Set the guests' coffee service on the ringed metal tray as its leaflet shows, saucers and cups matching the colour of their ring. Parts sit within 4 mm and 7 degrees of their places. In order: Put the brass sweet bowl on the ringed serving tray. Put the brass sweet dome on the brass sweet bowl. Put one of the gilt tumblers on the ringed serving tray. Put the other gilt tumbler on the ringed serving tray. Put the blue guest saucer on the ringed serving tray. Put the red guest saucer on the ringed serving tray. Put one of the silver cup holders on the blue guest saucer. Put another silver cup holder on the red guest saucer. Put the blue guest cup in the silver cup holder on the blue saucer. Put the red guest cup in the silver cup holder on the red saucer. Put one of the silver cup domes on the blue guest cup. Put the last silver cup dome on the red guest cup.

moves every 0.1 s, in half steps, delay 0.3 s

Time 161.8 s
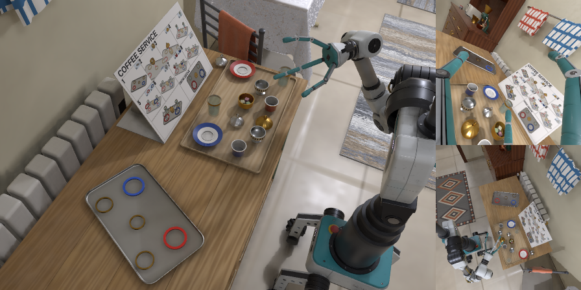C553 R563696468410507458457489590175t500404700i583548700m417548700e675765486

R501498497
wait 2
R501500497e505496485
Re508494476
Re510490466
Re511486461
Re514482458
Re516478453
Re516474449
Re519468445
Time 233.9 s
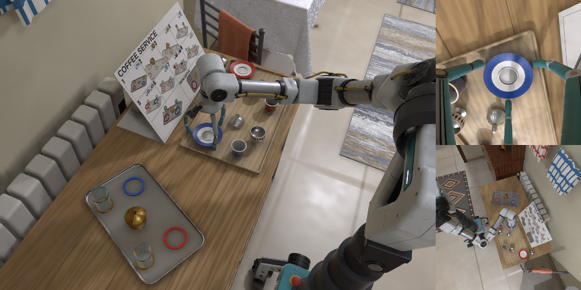C553 R503757453500600500466500594110t500439699i553531699m446531700e594700451

Rt500505500i494497500m505497500
Rt500505500i494496500m506497500
Rt500505500i494496500
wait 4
R501496497
hold
hold
R501486497
R499476496
R486464486500498500500e484480513
R472460472500496500500e469468521
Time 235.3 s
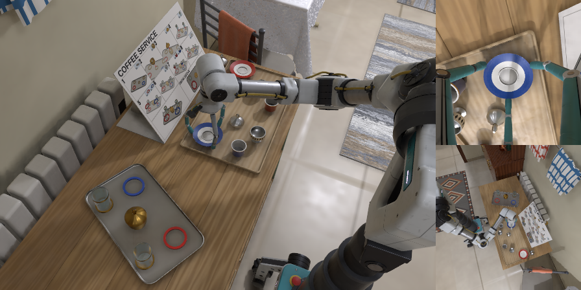C553 R503757453500600500466500594099t500444699i548528699m452528700e594700451

R449460451500490500500e447454523
R429466433500488500500e427462505
R412474416500484500500e407472481
R401480406498482501500
R394484400498480501500
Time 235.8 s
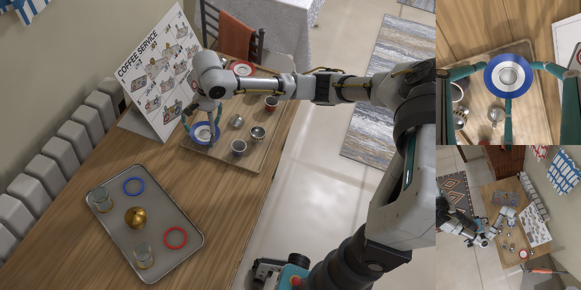C553 R498751448500600500464500593099t500444699i548528699m452528700e587695453

R392486398500480500500
R392490398501480502500
R392492398501480502500
R392494398501480502500
R392496398501482502500
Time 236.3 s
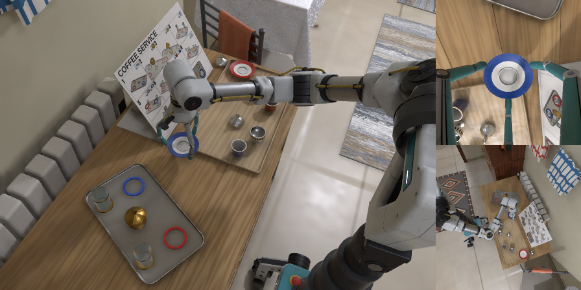C553 R481748432501600499454501589099t500444699i548528699m452528700e570692445

R395500401501482502500
R402504407501482502500
R416508421501484502500
R431510434501488502500
R455516455501492502500i494497500m505496500
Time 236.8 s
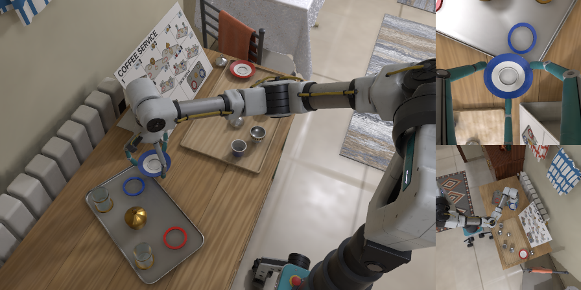C553 R458748411501600499442501581099t500444699i548528699m452528700e546685425

R475518473
R489514487
R498508494
hold
hold
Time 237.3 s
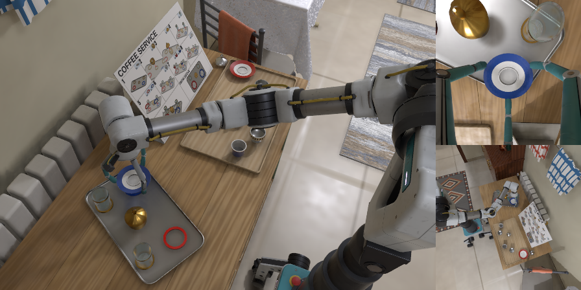C553 R447751401501600500436501577099t500444699i548528699m451528700e538680413

hold
hold
R501504497501500502500
R501512497e498498501
R501518497
R501518497
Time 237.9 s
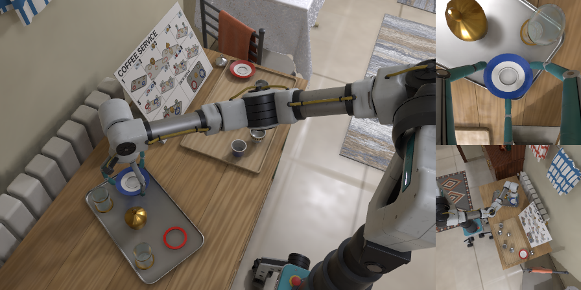C553 R447752401500600500436500577099t500444699i548528699m451528700e538680413

R502516499i495496500m505497500
R501512497
R501510497
R501506497t500504500i496497500m504498500
Rt500501500i499499500m501499500
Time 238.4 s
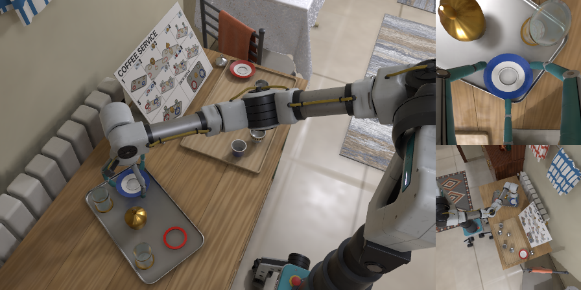C553 R447756401500600500436500577099t500444699i548528699m451528700e538681413

Rt500499500i500501500m499500500
Rt500498500i501501500m499501500
Rt500498500i502501500m498501500
Rt500497500i503501500m498501500
Rt500495500i506503500m495503500
hold
Ri503502500
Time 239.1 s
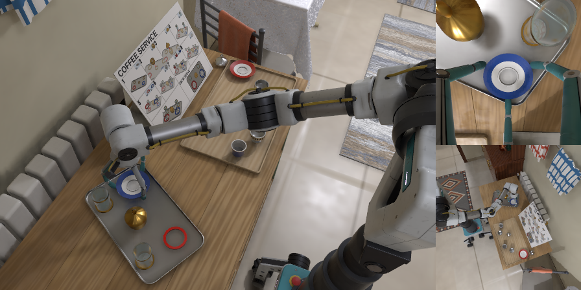C553 R446757401500600500436500577104t500441699i550529699m449529700e538681413

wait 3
R501488497
R502476499
R504456500501500502500
R508444503500500506500
R518448519498504518500
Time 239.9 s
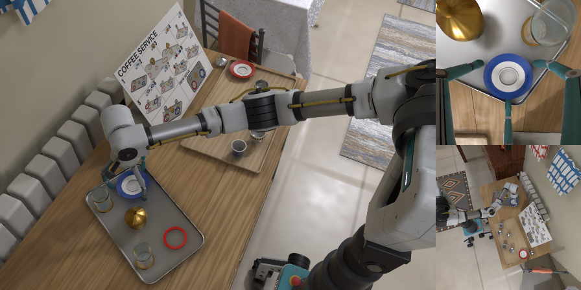C553 R446757401500600500436500577113t500437699i555532700m445531700e538681413

R531460535496508529500t500498500i502501500m498501500
R549472558496514538500
R561476573494518545500e637572614
R573480588497522546500
R580482595497524546500
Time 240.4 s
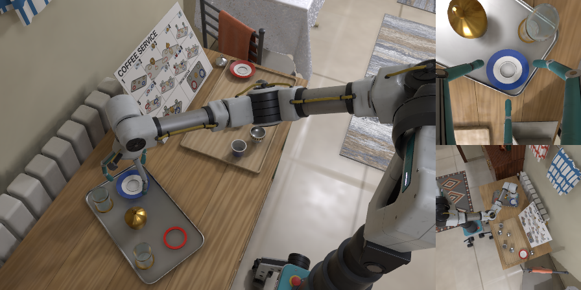C553 R448749404490599499438494578115t500436699i555532700m445532700e548687425

R586484604498526544500
R589486611500528543500
R592486619503530540500e671526569
R594488620505532535500e664512558
R593488623505532530500e653500550
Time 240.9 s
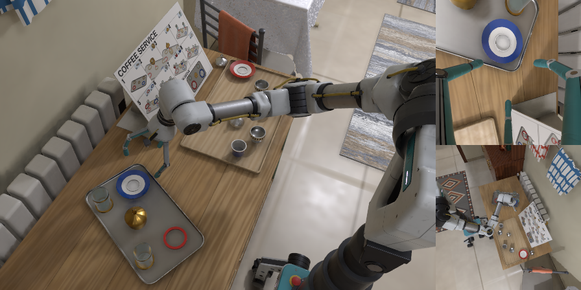C553 R459745420463593500453481586117t500435699i556533700m444532700e572697441

R592490621506532526500e643492541
R590490621505532519500e630486535
R589490622506532515500e616478532
R587490623504532511500
R587490623502532506500
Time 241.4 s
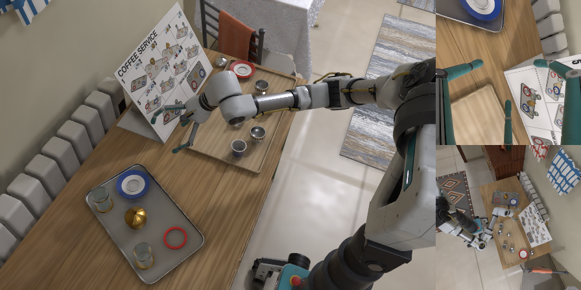C553 R476743447442581513480471593117t500435699i556533700m444532700e609700454

R587490623501532502500
R585490624501532497500e567456530
R585492624497532493500e555450532
R584490626496532489500e545446534
R584490626492534484500e533444534
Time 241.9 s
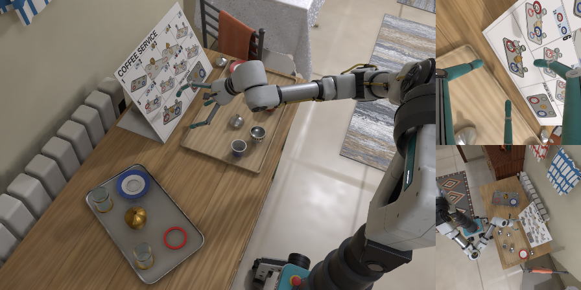C553 R493741472442577526502469595117t500435699i556533700m444532700e626694460

R582490627488532481500
R582490627485532478500
R581490630480532476500
R580492628474532472500
R577492625471532470500
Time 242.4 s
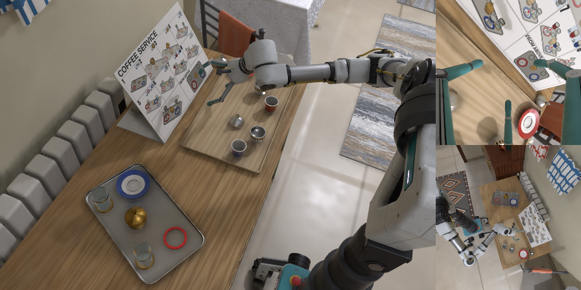C553 R510740498456583534519472594117t500435699i556533700m444532700e633684466

R570492619469530469500
R564494608467526470500
R556496594465522471500
R549498582466520473500
R538498565469516476500
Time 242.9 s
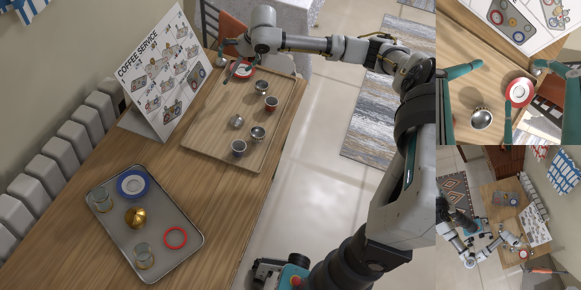C553 R524740521476593527533482592117t500435699i556533700m444532700e628677471

R527500547473512480500
R518500529480508486500
R513500516486504491500
hold
R504498500
